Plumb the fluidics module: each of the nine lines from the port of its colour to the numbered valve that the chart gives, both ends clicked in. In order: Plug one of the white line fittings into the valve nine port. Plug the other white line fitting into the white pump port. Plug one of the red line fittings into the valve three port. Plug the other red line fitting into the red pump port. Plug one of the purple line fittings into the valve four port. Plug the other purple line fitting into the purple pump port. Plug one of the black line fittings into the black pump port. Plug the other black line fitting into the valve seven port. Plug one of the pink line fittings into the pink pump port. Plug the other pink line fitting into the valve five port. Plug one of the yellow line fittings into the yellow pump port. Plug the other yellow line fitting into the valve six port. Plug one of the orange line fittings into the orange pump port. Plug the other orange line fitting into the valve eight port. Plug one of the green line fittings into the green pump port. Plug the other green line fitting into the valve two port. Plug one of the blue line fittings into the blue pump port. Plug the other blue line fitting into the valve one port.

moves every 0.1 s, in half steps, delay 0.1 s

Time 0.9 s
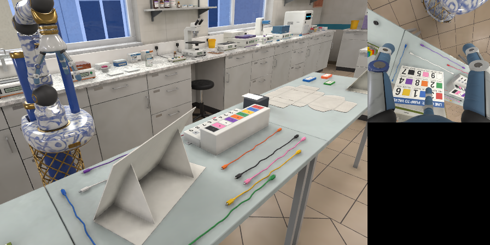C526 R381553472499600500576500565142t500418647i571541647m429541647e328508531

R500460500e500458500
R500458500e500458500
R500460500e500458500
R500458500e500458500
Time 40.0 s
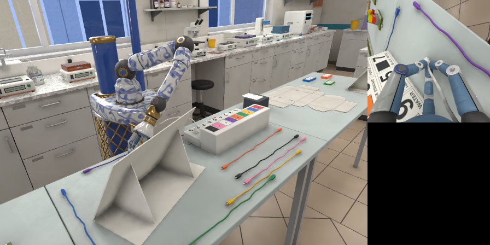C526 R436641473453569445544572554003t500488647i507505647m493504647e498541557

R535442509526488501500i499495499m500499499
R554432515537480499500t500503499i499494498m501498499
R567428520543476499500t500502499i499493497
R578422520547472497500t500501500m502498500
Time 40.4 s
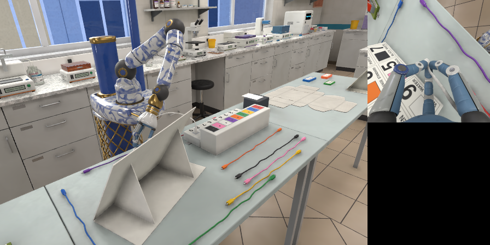C526 R444630476458578454538561570003t500489646i507505647m492504646e485518554

R583422521550468496500e372412466
R587420522551466492500e398442471
R589424524549464490500t500501500i498502500m500501500e428466475
R591424525550464486500i497504500m500502500e454482476
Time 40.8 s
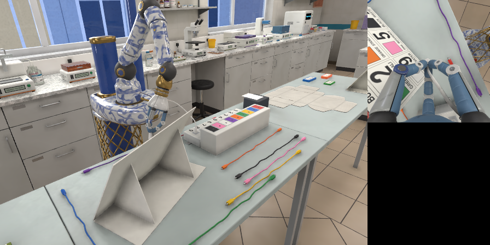C526 R461615481468592476521532592003t500488647i508502646m493503647e459498548

R593428525548462485500i495505500m500503500
R596428528542460484500i497501500
R598428530536460483500i499498500m501500500
R604426531529456486500i501497499m501499499
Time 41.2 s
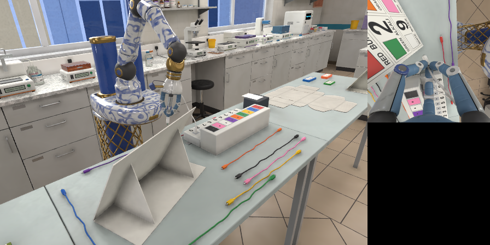C526 R480599487481598499495500600005t500489647i506507647m492506647e452496545

R608428532523454488500t500499500m501498499
R617432536516454491500
R619438539511454494500
R624454542507452493500t500500499
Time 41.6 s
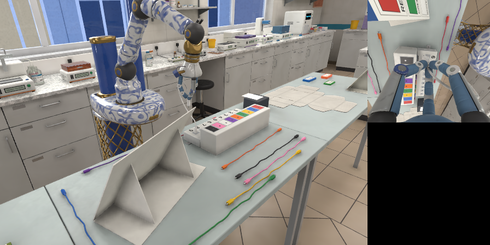C526 R503583493487599510463485592004t500488647i508505647m492504647e456498542

R627476540507454493500t500501499
R619510539507462495500e578560489
R609544535505472495500t500502499
R588580528503482496500t500503500
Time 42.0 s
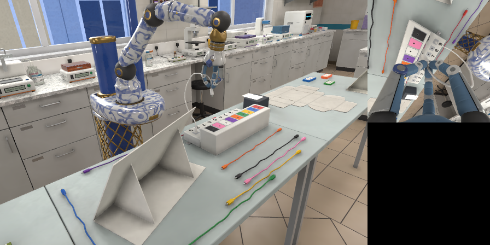C526 R528577501486598511436483575004t500488646i508505647m492504646e469508540

R565604519502490498500t500504500
R542612513
R525602509
R509576504t500501499
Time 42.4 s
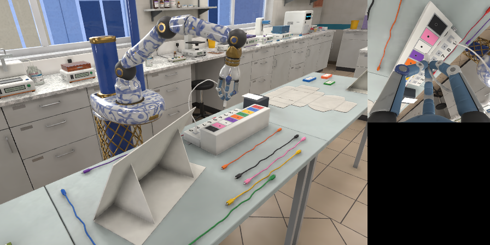C526 R542596505486598511429482568003t500490647i508506647m492504647e481520537

R504548503t500499499
R500524500t500497499
R500508500t500497499
Rt500497500
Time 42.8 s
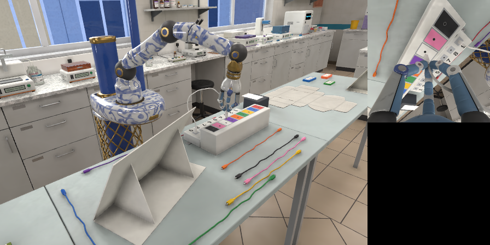C526 R543607506486598511429482568004t500488646i508505647m492504646e483524537

Rt500500501
hold
Rt500502500
hold
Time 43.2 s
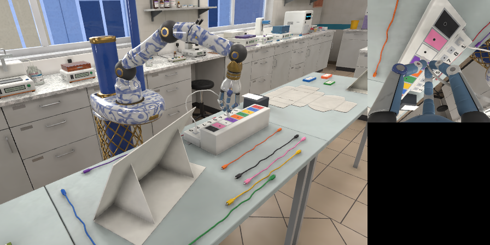C526 R543607506487598511429482568005t500487647i508505647m492504646e483524537

Rt500503500
Rt500503500
Rt500504500
Rt500503499
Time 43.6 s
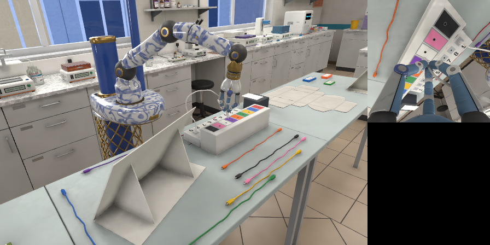C526 R543607506487598511429483568004t500489647i508505647m493504647e483524537

hold
Rt500500498
R496500501t500499498m501498500 B501501500
R489500504t500498498 B504502500
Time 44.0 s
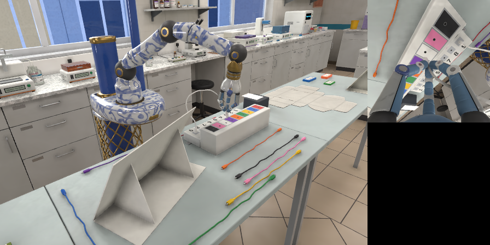C526 R543607506487598511429483568004t500489647i508505647m492505647e483524537

R484500507m501499500 B508503500
R480500510t500500501 B511504500
R478498510 B512505500
R477498512 B512506500
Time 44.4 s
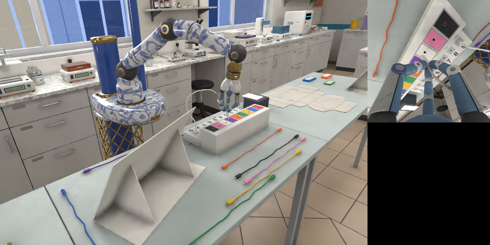C526 R543607505487598511429483568004t500487645i508504647m493504647e484520536

R477500512 B511505500
R480500510 B510504500
R485498505 B508503500
R491498502
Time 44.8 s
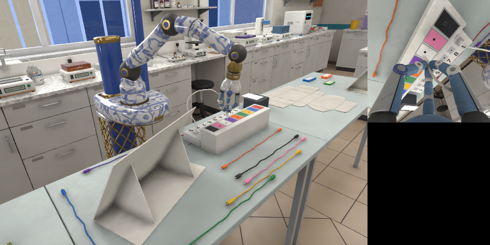C526 R543608506487598511429483568004t500488646i508504647m493504647e485516536

hold
hold
hold
hold
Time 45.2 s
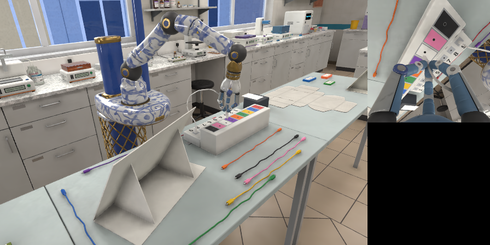C526 R543607506487598511429483568004t500488646i508504647m493504647e485515535

hold
hold
R502504498500500512500
R503508496499498526500
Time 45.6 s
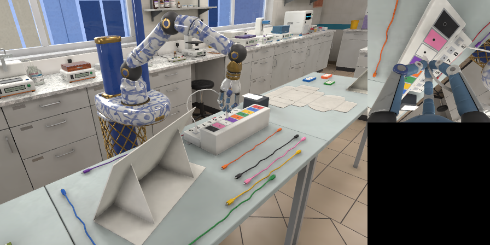C526 R543607505486598511429482568004t500488646i508504647m493504647e485515535

R507512497499498533500
R504512499500498531500
R502512500500498520500t500501501
R500514502
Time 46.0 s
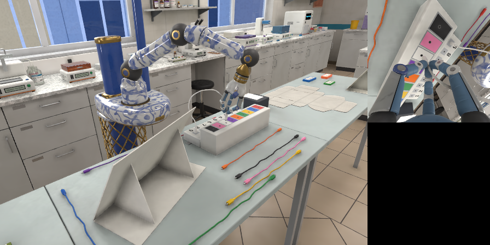C526 R544609505465593511434467568004t500488646i508504647m493504647e495527534

R499514504t500502501
R499514506t500502500
R499512506t500501499
R499508506500500498500t500499498
